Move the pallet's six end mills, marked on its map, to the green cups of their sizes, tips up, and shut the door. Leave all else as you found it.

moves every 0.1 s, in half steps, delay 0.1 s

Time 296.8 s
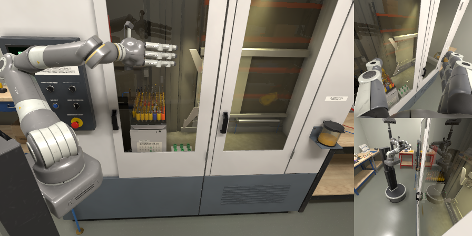C530 R480551471564515576577500436152t500408676i530590678m500590678r470590678e346567450

hold
B496500500
B485500500
B470500499
B457500499
B448500499
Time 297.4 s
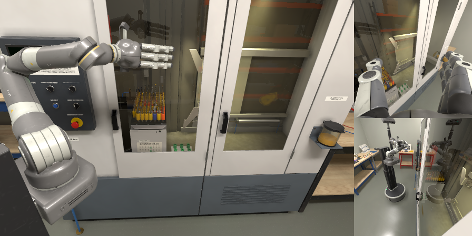C530 R476551464564515576576500436152t500408676i530590678m500590678r470590678e343567444

B444500499
B443500499
B446500499
B455500499
B466500499
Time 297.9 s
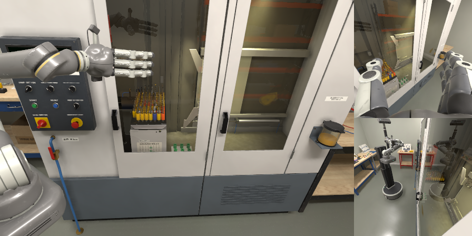C530 R460550439564515575576500435152t500408676i530590678m500590678r470590678e327567419

B479500500
hold
hold
hold
hold
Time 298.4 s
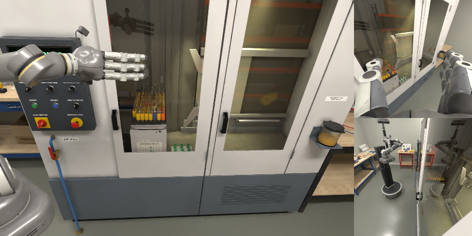C530 R455551432564515575576500435152t500408676i530590678m500590678r470590678e321567411

hold
hold
hold
Ri500501499r500501499
Ri500509496r500509496
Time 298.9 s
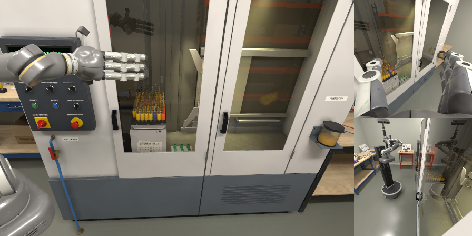C530 R455551432564515575576500435152t500408676i530590678m500590678r470590678e321567411

Ri500517491r500517491
Ri500527485r500527485
Ri500521487r500521487
Ri500516489r500516489
Ri500509492r500509492
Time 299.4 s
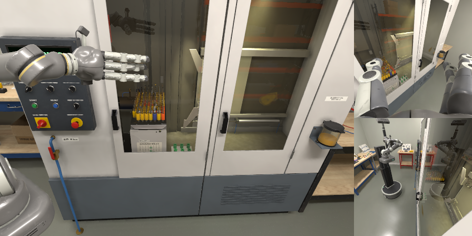C530 R455551432564515575576500435152t500407676i530615665m500590678r470615665e321567411

hold
hold
R500502503t500507500m500494500
R501504504t500512500m500488500
R500504503t500511500m500489500
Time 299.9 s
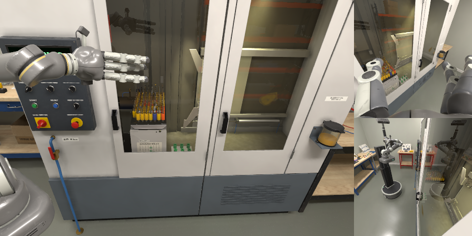C530 R455551432564515575576500435152t500411677i530624657m500586679r470624657e321567411

Rt500509499m500490499
R500500500t500508499m500490499
Rt500507500m500489500
Rt500507500m500488500
Rt500507500m500488500
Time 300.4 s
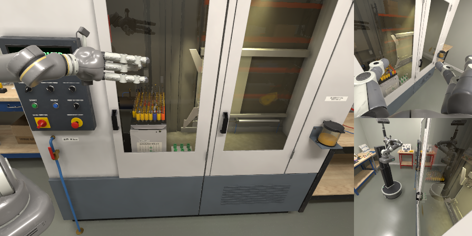C530 R455551432564515575576500435120t500425676i530624657m500568678r470624657e321568411

R503500500501500502500t500507500m500488500
R508498501507502505500t500508499m500488500
R515498502511504509500t500508499m500488500
R520496504515504514500t500509500m500488500
R525496505520506517500t500509500m500488500
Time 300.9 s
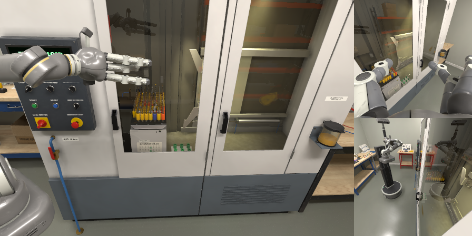C530 R457551433565514575575508434090t500436676i530624657m500550678r470624657e322566411

R531496505523508520500t500510500m500488500
R535496507527508524500t500510500m500489500
R539498508532510528500t500510500m500495500
R545500509539512532500t500512500m500495500e515464487
R548502509542512535500t500512500
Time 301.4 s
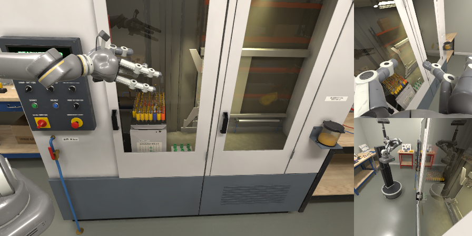C530 R467550435568510573564542435063t500449676i530624657m500536678r470624657e326559410

R550504509544514538500t500512500m500498500
R553510509548514543500t500501500m500497500
R553514512552514547500t500507499i500497503m500487497r500497503
R555520511553516549500t500505500i500501500m500501500r500501500
R553526512556518552500t500508499i500498502m500494498r500498502
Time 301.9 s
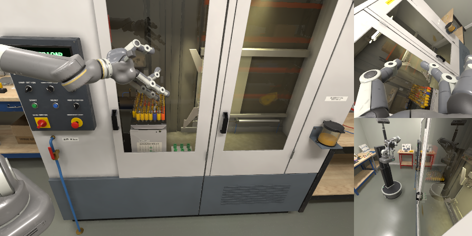C530 R482553438573506568529587460043t500460676i530623658m500527677r470623658e333546405

R550530515560518554500t500503500i500501499m500507501r500501499
R546536516563520557500
R541542517563520559500
R534548521564520561500e536456468
R527552524564522561500e536460468
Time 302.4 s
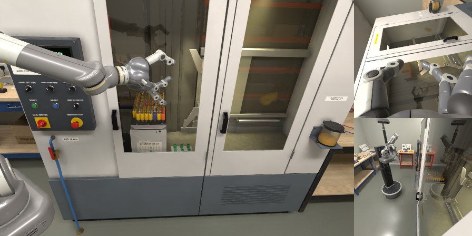C530 R495562442580510559475595518045t500465676i530624657m500533678r470624657e343533398

R517554528562522562500e539460463
R508556530562522565500e541458459
R499556533562524565500e543460457
R489556533559524565500e543462455
R479554537557524565500e543464452
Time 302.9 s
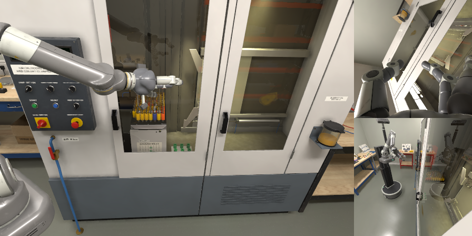C530 R498578450581526552442538572045t500465676i530624657m500533678r470624657e354522388

R470550539554524565500e544466450
R462544541550522563500e544470451
R455538540546522561500
R448532540543522561500
R444526539537522558500
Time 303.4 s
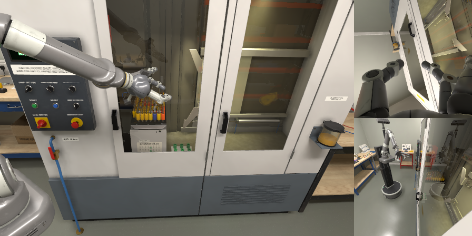C530 R488591461572546552461465585045t500465676i530624657m500533678r470624657e365514377

R442520537535520555500
R438514536532518552500
R440506531528516547500
R441504527523514544500e535488461
R446500523519512540500e535490464
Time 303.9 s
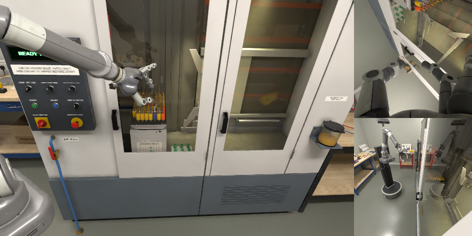C530 R471596471555561557503431572045t500465676i530624657m500533678r470624657e373510367

R455496518516510534500e527492471
R458496516512508529500e521494476
R465496512510508523500e518496481
R474496510507506517500
R481496506505502512500
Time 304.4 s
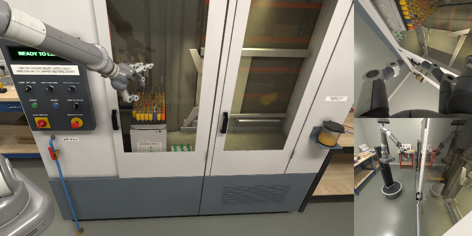C530 R459595476543567560530427561045t500465676i530624657m500533678r470624657e379508360

R490496504502500506500
R497498500500500503500
hold
hold
R497506500500500506500
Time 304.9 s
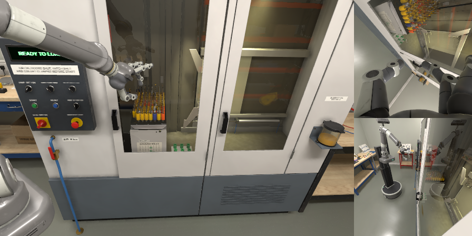C530 R457595477540569561534427560045t500465676i530624657m500533678r470624657e380508358

R490514501501498513500
R484522503502496520500
R479528503501496526500
R473534505502494530500
R468538506503494534500
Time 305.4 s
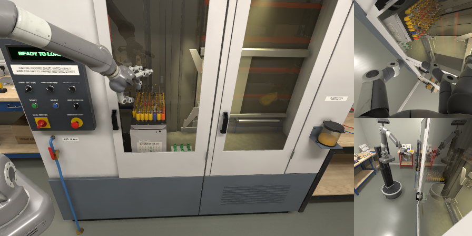C530 R454600477529573562543432560045t500465676i530624657m500533678r470624657e382508361

R468540506505496536500
R466542506508498536500
R461548507510502536500
R458550507512506535500
R457552506514512531500
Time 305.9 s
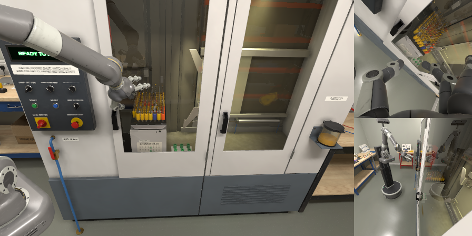C530 R443612480503575566562446557045t500465676i530624657m500533678r470624657e385510369

R454556505512516526500
R456554507510522523500
R456552507507528520500e483508523
R458548507505532514500
R460542506502534511500
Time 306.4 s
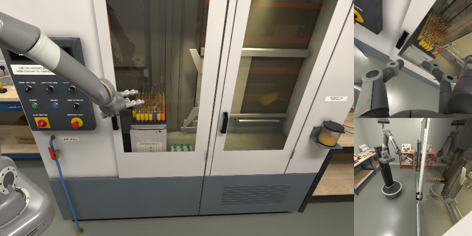C530 R430628482500567574584460536045t500465676i530624657m500533678r470624657e384512376

R461540505499534511500
R466538506497534508500e454510524
R467536508495534507500e446514526
R467536508494534508500e445516525
R470534508491534508500
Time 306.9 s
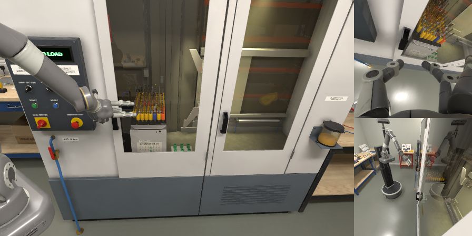C530 R420639484518570569595469507045t500465676i530624657m500533678r470624657e374515382

R471532512491532508500
R475536530494526505500e442534546
R483540547496516501500e448544559
R491534548497508500500e468540552
R498524537e482528537
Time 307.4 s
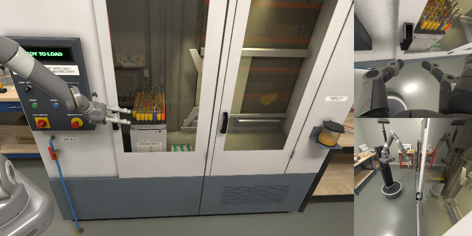C530 R414649491529575559596474486045t500465676i530624657m500533678r470624657e359523393

R500510516e490516519
Re497504505
hold
hold
R502508511t500503500m500498500
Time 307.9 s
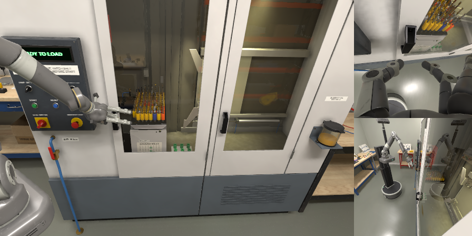C530 R414651495529575559596474486045t500465676i530624657m500533678r470624657e357527398

R501518526t500504499i500499501m500494499r500499501
R500528540t500502500i500501500m500498500r500501500
R501532547t500505499i500498502m500493498r500498502
R500532548t500499501i500500499m500501501r500500499
R500528543t500500501
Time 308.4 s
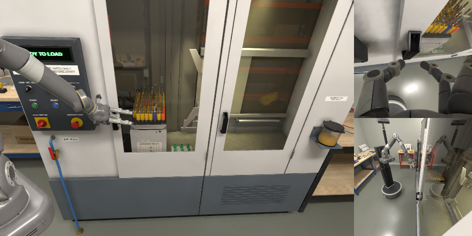C530 R414658504529575559595474486036t500468675i530623658m500528677r470623658e357532405

R499522533i500504496r500504496
R497516524i500505496r500505496
R501506513
hold
Ri500501499r500501499
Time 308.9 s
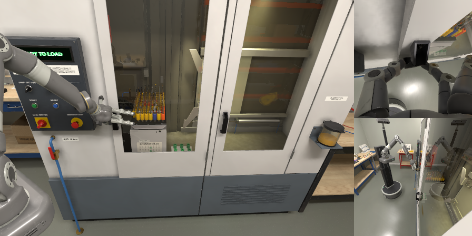C530 R414662511529575559595474486039t500468676i530624657m500530678r470624657e358539412

hold
hold
hold
R500500500t500506500m500495500
hold
Rm500495500
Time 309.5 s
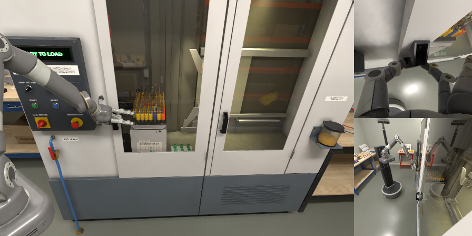C530 R414662511529575559596474486035t500470676i530625657m500528678r470625657e358539412

Rt500506500m500495500
Rt500500499m500495500
Rt500502499m500499499
Rt500510497i500497502m500486495r500497502
Rt500520493i500494505m500474489r500494505
Rt500525490i500493506m500466484r500493506
Ri500492506m500466484r500492506
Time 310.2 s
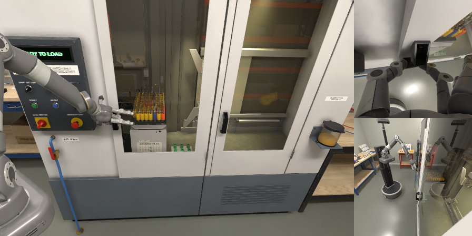C530 R414662511529575559596474486025t500474676i530622659m500523678r470622659e358539412

R501498489500498500500i500492506r500492506
R503498470500494500500i500492506m500466484r500492506
R509498444500490500500i500492505r500492505
R514498416500486500500i500492505r500492505
R521498397500482500500i500492505r500492505
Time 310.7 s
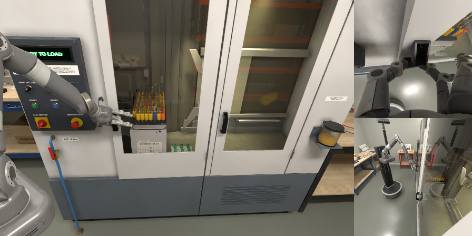C530 R415662507526575561596475491024t500475675i530610668m500522677r470610668e358537410

R527498394500480500500i500492505r500492505
R531498396500480500500t500523491i500492504r500492504
R537498396499480498500
R541498395499480498500
R545500397500480500500i500497501r500497501
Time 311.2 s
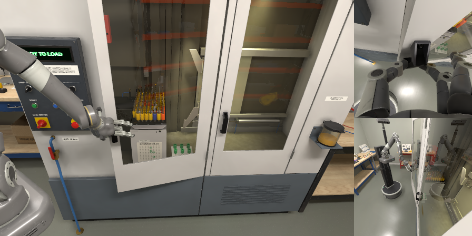C530 R422662478514575565596474509024t500475675i530598675m500522677r470598675e363530404

R549500401500480500500
R553500403498480501500e581486490
R557500405498480501500
R561500406500478500500
R564500409499478498500
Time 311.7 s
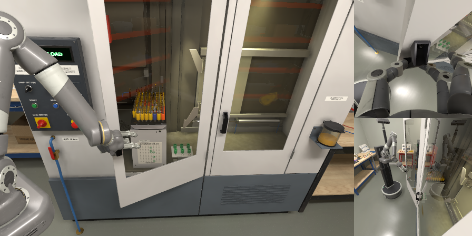C530 R434662451501575566593475528024t500475675i530595676m500522677r470595676e382526402

R568500411499480498500
R574500414500480500500
R576500417500480500500
R579500420500480500500
R582500423499480498500e589528486
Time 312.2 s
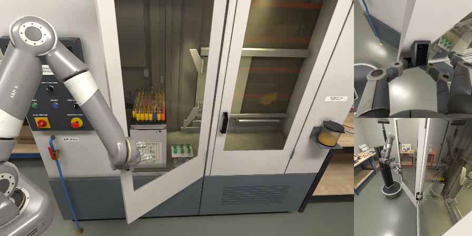C530 R452662428487575565585474546024t500475675i530595676m500522677r470595676e408529399

R587500426499478498500e586532483
R590500429500478500500e588536476
R591500434500480500500e584538472
R593500437500480497500e581540469
R594500444500480497500e578542464
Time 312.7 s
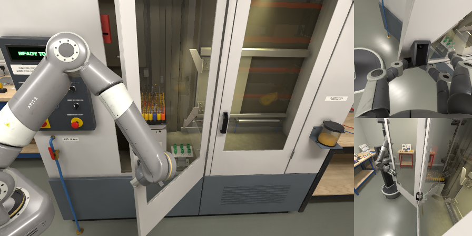C530 R475662408474575561574475563024t500475675i530595676m500522677r470595676e432538394

R597500447500480500500e575546461
R598500451502480499500e574552460
R601502454502482499500e571556457
R600500460502482499500e568560453
R599500464500480497500e564566452
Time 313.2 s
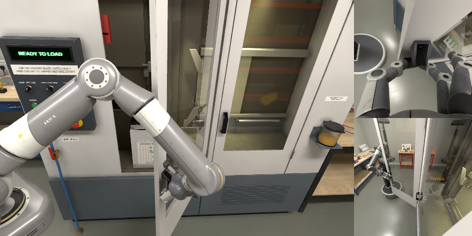C530 R502662393462575554560475576024t500475675i530595676m500522677r470595676e453552383

R594502471500482497500e559568449
R585502476502486499500e553570445
R574502481503488497500e546570452
R558500487503490497500
R539500493502494499500
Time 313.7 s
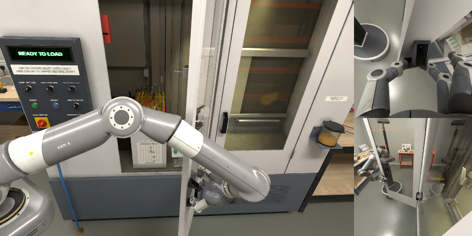C530 R526662385453575547545475586024t500476675i530595676m500523677r470595676e469572369

R516502497
R503502500
hold
hold
R500500500501500502500t500515495m500476491
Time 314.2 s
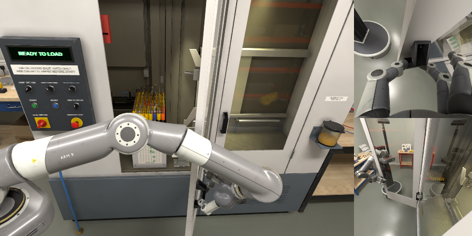C530 R531662384452575545543475587024t500476675i530595676m500523677r470595676e472578364

R500500500503498503500t500504499m500494498
Rt500499500m500501500
Rt500497500m500502500
R501500502t500496500m500502500
R506500500t500494500i500504498m500504500r500504498
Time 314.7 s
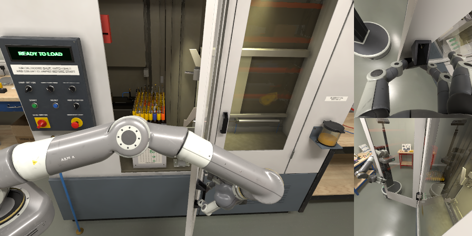C530 R531662383451574546542474587028t500474675i530595676m500526678r470595676e473580363

R512498495498500494500t500491500i500515492m500507500r500515492
R516496491497502487500t500493500i500520488r500520488
R522492486494502478500t500496500i500519488r500519488
R527490476492504473500i500515489r500515489
R521488460486512472500
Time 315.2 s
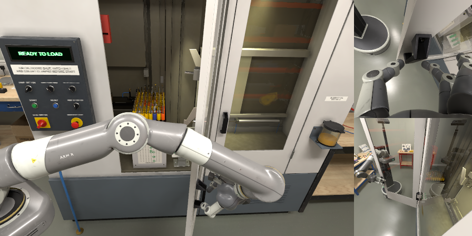C530 R535662382458579544540473587044t500465676i530613665m500533678r470613665e472576364

R509488444482518476500i500506495r500506495
R500486436480522477500i500504497r500504497e462436536
R497488433479524479500e461444537
R495488433479526482500e462450533
R493488432479526482500e463456530
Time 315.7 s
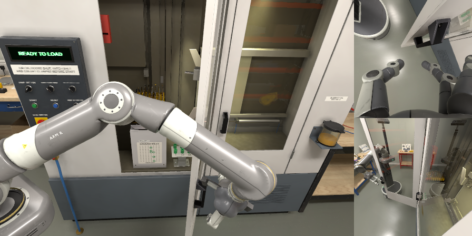C530 R539659368482591537548476584045t500465676i530624657m500533678r470624657e463560372

R492488433479526482500e464462532
R487488437480526483500e464468532
R475486445481528487500e461468537
R460482455482530492500e456470541
R439480473483530499500e447470546
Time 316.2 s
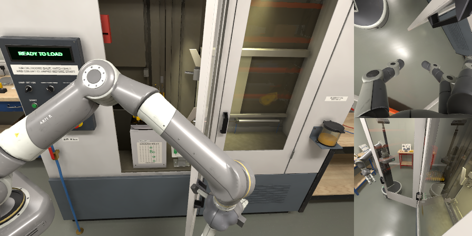C530 R537656349505598521565481573045t500465676i530625657m500533678r470625657e453550380

R418478492487532506500e442470549
R406474508494530511500e439470546
R401474518498528515500
R399476522497530518500
R399478522497530518500e441478536
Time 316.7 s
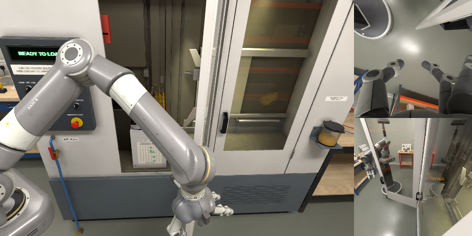C530 R517650345507599509584489553045t500465676i530625657m500533678r470625657e436540391

R398478523497528518500e440482534
R398476523499528520500e440482529
R398476520499530520500e439484524
R401476520499530520500e438486523
R407478521499526520500e443490520
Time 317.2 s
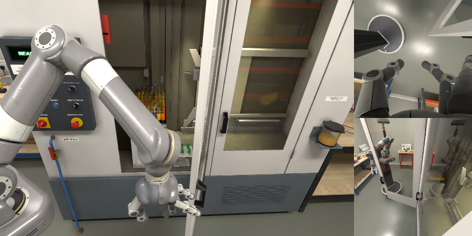C530 R486643351494600507597504523045t500465676i530625657m500533678r470625657e417534400

R415480518499522517500e449492518
R435484514499518514500
R457490508499512511500
R478496506501506507500
R494498502
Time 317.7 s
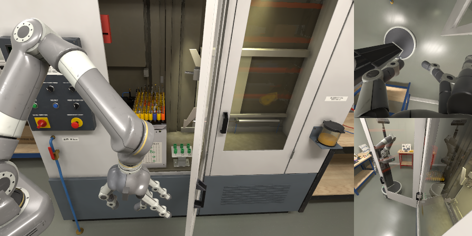C530 R465638355484598508599516503045t500465676i530625657m500533678r470625657e404531404

R500498500500500503500
hold
hold
R501502504
R500506516500496500500
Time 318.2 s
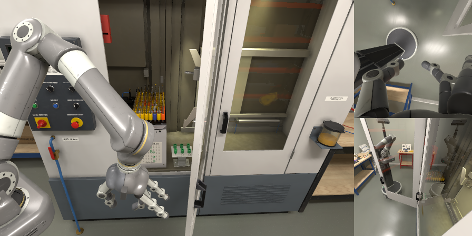C530 R464638355483598509598517503045t500465676i530625657m500533678r470625657e404531404

R502510533503492500500e486492493
R502516551503490500500e481484485
R503520567503488500500e478480484
R499522584504484499500e474478483
R493522602506480498500e467476478
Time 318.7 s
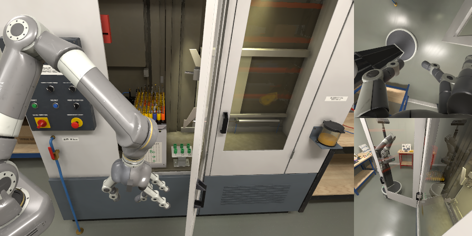C530 R465642366481598509598518510045t500465676i530625657m500533678r470625657e401529402

R484520618509480498500e465474472
R473516633510478496500e464472468
R462512645513476494500e463470464
R447506652516478494500e466470458
R430496657517478495500e468470454
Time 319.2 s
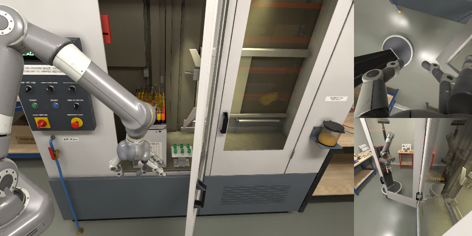C530 R460647396481598512595515529045t500465676i530625657m500533678r470625657e391522395

R416486653520478496500e469472453
R404478648520480496500e473474451
R396472636520480496500e478476450
R391466622520482498500e483480454
R393464602521484500500e486482457
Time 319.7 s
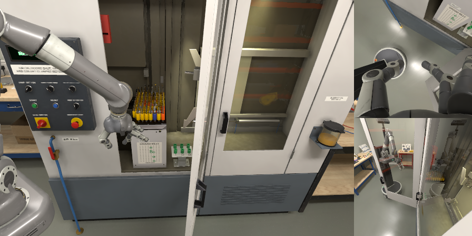C530 R435643442482595524586503552045t500465676i530625657m500533678r470625657e383515383

R399462585520488501500e490484461
R410464568515490502500e494488466
R427470550513492502500
R448478532510494502500
R469486516507496502500
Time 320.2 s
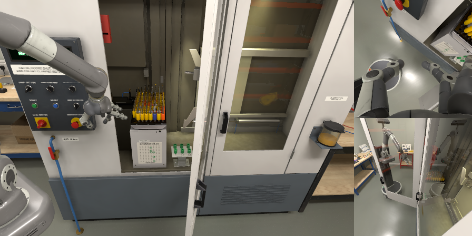C530 R409633465478591535579495561045t500465676i530625657m500533678r470625657e380512374

R488494505
hold
hold
B502500500
R500500500 B507500499
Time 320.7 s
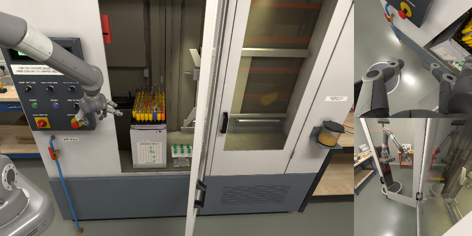C530 R405632467477590538578494562045t500465676i530625657m500533678r470625657e380511372

B516500498
B526500497
B535500496
B542500495
B549500494
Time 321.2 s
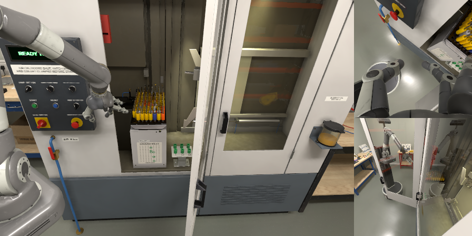C530 R412632476477590538578494562045t500465676i530625657m500533678r470625657e386511381

B555500494
B560500493
B564499492
B566499492
B568500493
